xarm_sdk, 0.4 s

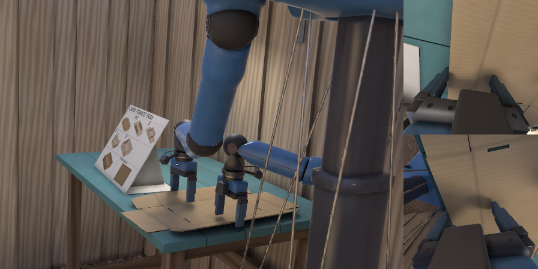R 342 13 23, 4 -1 -100, 99 9 4, 94. L 577 60 26, -2 0 -100, -100 -9 2, 94. Base. Camera -868 796 527, 86 -48 -17, -47 -88 7
right.set_servo_cartesian([342.3, 13.1, 22.7, 178.0, 0.7, 95.4])
right.set_gripper_position(850)
left.set_servo_cartesian([577.1, 59.7, 25.9, 178.6, 0.0, -84.6])
left.set_gripper_position(850)
base.move(0.0, 0.0, 0.0)

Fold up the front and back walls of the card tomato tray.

right.set_servo_cartesian([348.0, 25.2, 24.1, 176.7, 0.0, 92.8])
left.set_servo_cartesian([574.0, 59.6, 23.5, 177.3, 0.1, -87.2])
base.move(0.0, -0.1, 0.0)
